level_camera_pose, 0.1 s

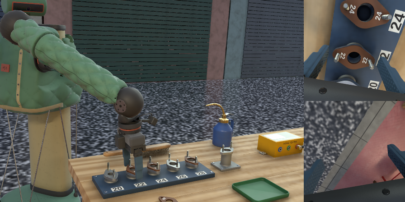R -778 123 1265, 0 100 0, 94 0 -34, 110. L -42 412 897, 8 100 5, 43 1 -90, 85. Camera 454, 1 22 98, 100 -4 0
R306531566500600500594500466110 L489603474508600505543501410085

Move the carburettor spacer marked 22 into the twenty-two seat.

R305531566 L489601474507600505543501410085
